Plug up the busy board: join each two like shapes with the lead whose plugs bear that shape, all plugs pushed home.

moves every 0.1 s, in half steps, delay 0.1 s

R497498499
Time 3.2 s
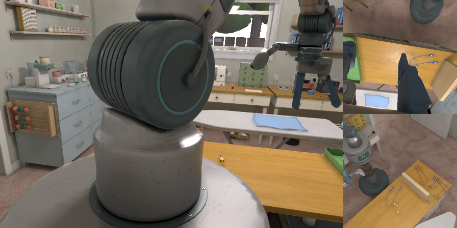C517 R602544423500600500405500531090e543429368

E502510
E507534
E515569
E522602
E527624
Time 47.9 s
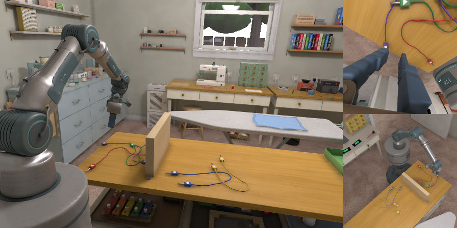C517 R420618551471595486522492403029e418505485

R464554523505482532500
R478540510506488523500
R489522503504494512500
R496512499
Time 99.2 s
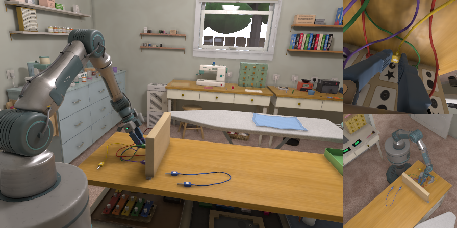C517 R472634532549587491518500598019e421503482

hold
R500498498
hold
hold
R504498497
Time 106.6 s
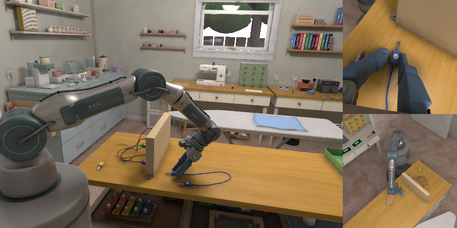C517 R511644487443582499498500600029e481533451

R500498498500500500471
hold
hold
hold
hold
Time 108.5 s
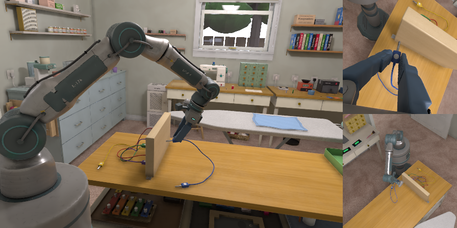C517 R510593482458590509501491600019e461492437

R495374468509504476500
R497374466511500472500
R497376466511498468500
R497392472509496468500
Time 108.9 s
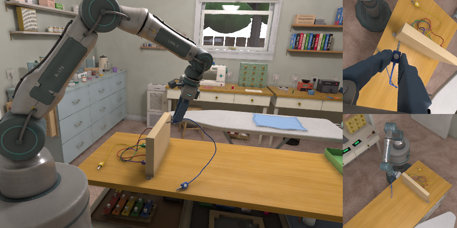C517 R510568476476596516499483599019e443475426

R497412476507496472500
R499440484505496480500
R501462488503498486500
R500482494
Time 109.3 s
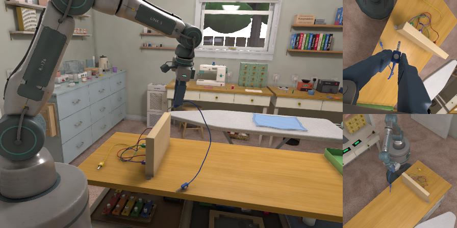C517 R510555472491598520494480598019e432469421

hold
hold
hold
hold
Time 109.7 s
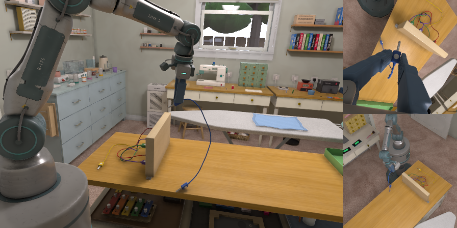C517 R510554472492598520494480598019e431469420

R497476492503496492500
R497450488503494482500
R496416482505488468500
R496396481504484458500
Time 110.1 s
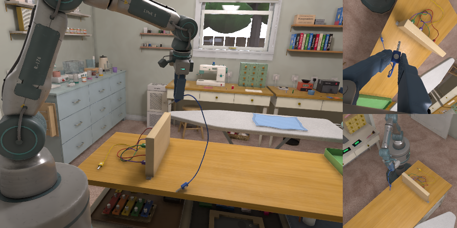C517 R510546471502598522487479597019e423465417

R496380485502476450500
R495376491500472447500
R494378499497466446500
R495384505493464448500
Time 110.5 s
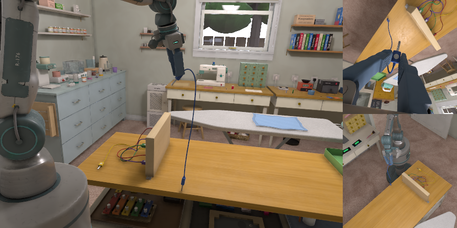C517 R509522469532592525463488592019e404461408

R492390510490462450500
R492398514487462452500
R487408518483460453500
R487416521479460455500
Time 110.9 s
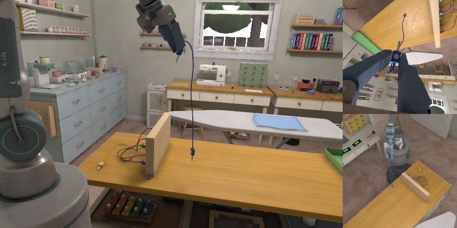C517 R508501472553580529439513578019e394461403

R484426526476458458500
R478434530473458460500
R470444536470458462500
R462452539471458462500
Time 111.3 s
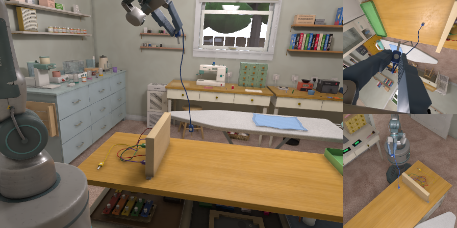C517 R504488479566568532428545552019e389461398

R455462547472456464500
R448468551471456466500
R441476557470456466500
R436482562471454469500
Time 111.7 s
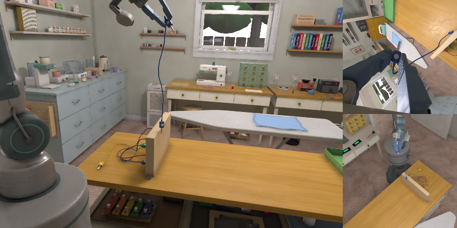C517 R494481489571559539431571518019e387462394

R428492567469454469500
R423502569469454470500
R415512573471452471500
R411522574470452471500
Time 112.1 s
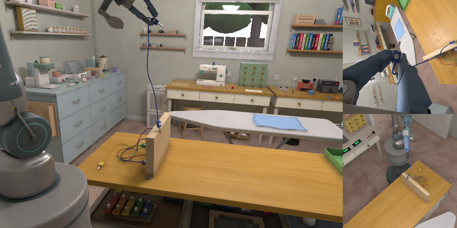C517 R479482504568554550449584480019e388462390

R409532575469452474500
R410546575467452473500
R418564569463454476500
R427582563459458475500
